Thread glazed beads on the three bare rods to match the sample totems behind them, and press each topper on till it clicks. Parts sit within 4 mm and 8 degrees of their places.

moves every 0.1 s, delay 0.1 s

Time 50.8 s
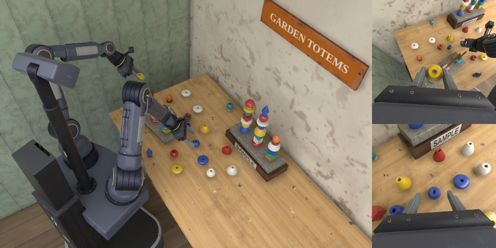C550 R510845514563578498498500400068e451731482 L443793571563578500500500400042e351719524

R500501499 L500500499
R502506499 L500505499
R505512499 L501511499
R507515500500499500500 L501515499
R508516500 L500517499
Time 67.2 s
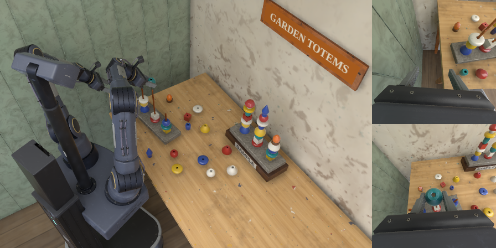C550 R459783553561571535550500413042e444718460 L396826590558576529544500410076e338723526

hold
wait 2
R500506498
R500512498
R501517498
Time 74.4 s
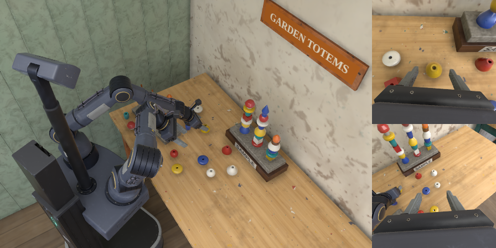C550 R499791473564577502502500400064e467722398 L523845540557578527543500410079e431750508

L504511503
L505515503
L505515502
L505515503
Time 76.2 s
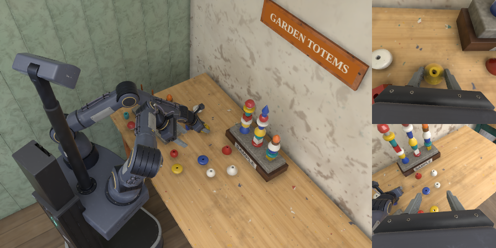C550 R500791473564577502502500400064e467722398 L527855542557578527543500410053e436759510

L485462500500499500500
L479454501500498500500
L474453502500497500500
L470452503500497500500
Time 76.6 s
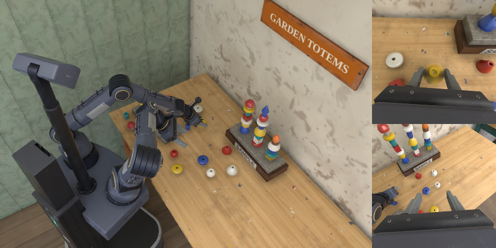C550 R500791473564577502502500400064e467722398 L522841542556578528544500410053e429747509

L468455504500497500500
L466456505500497500500
L464458506
L462459506500498501500
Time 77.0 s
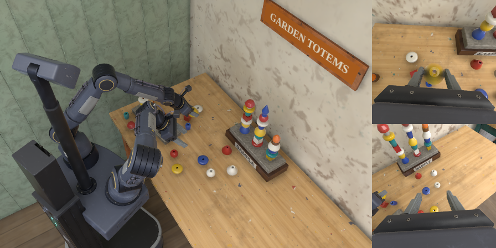C550 R500791473564577502502500400064e467722398 L509823544556577530547500412053e415732508

L461460507
L461463506500498500500
L459463507
L457464507
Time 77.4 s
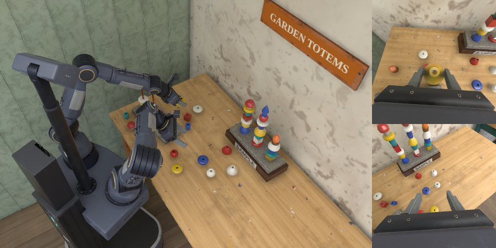C550 R500791473564577502502500400064e467722398 L494806547555578531549500413053e397721508

L456466508
L455470508500500500500
L454473508
L457480508
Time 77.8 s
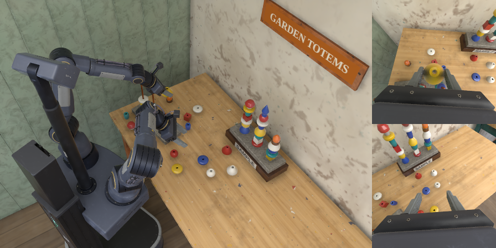C550 R499791473564577502502500400064e467722398 L476793549555577532550500413053e376715510

L463487508
L474495506
L484500504
L493501502
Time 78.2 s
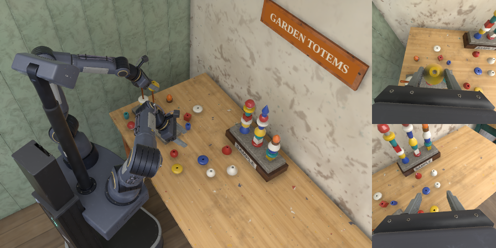C550 R499791473564577502502500400064e467722398 L461787553555577531550500413053e360714510

L497500501
hold
hold
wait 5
L500505498
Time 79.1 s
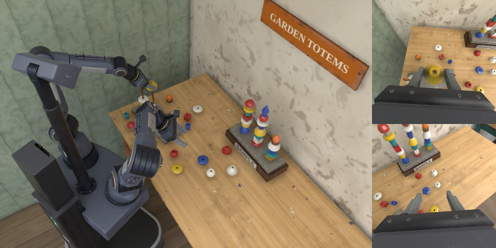C550 R499791473564577502502500400064e467722398 L459787553555578532550500413053e358714511

L500512498
L499515499
L499515499
L499519499
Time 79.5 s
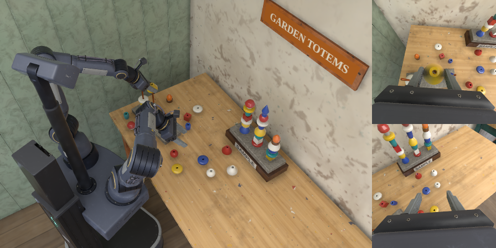C550 R499791473564577502502500400064e467722398 L460792553555578532550500413053e360714511

L499525499500499500500
L499535500
L499539500
L498538500
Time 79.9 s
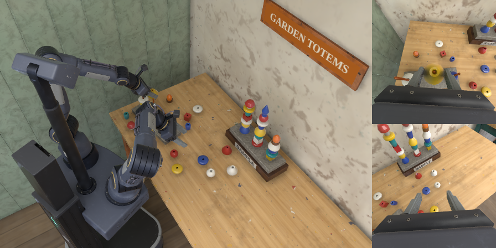C550 R499791473564577502502500400064e467722398 L460803553554578532550500414053e367714511

L499533499
L499532499
L499531499
L499526499
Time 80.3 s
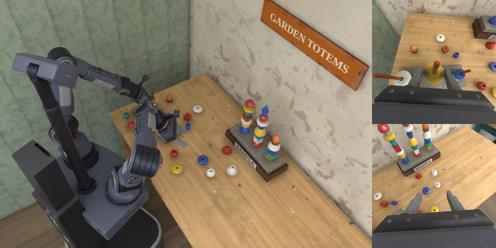C550 R499791473564577502502500400064e467722398 L460818553554578532550500414053e379716510

L499518499500500500521
L498509499
L498505500
L499501500
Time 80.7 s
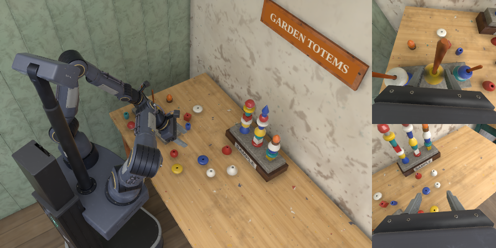C550 R499791473564577502502500400064e467722398 L460826553554578532550500414053e388718509

hold
hold
hold
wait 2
R502500504500498502492 L497493498
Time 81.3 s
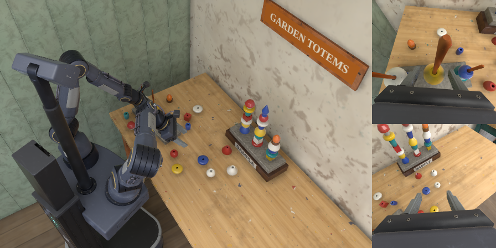C550 R499791473564577502502500400064e467722398 L460827553554578532550500414074e389718509

R504500510499495504500 L495485496499501501500
R505500520499491505500 L491474494498502503500
R506501530499487506500 L487465494498502504500
R505504536499483507500 L481459496498504503500
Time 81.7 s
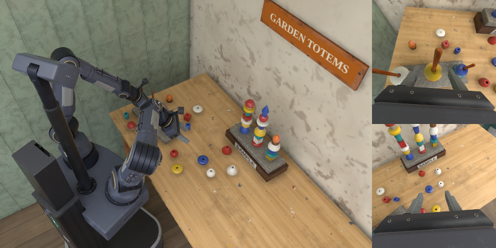C550 R502792479559580506512499401056e466721400 L457819551553580530549500413074e380716511

R504506538499482507500 L478457499498505503500
R502507538499481506500 L474458506499506502500
R502509537499480505500 L471461512499506501500
R502510536499480504500 L467466518500505500500
